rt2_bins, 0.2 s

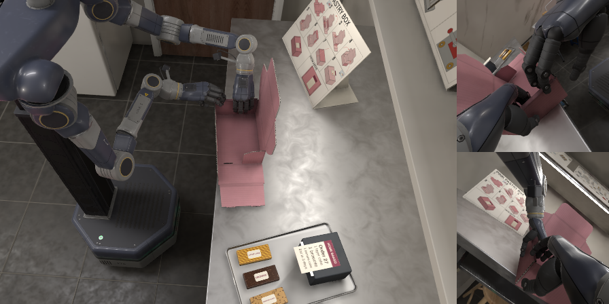R 439 127 70, 56 8 -82, 82 10 57, 53, tips 15 14 124, 21 80 125, 3 85 125, -12 80 121, -27 82 109. L 531 133 36, 1 -2 -100, 2 100 -2, 4, tips 15 -38 123, 22 -58 124, 4 -56 123, -12 -55 121, -28 -56 109. Base. Camera 530 -801 1130, -2 56 -83, 100 6 2

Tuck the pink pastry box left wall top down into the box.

0 128 128 130 128 128 128 155 128 128 128 128 128 128 128 126 128 128 128 128 128 128 128 128 128 129 128 128 128 255 128 128 128 128 128 128 128 128 128 128 128 128 128 128 128 128 128 128
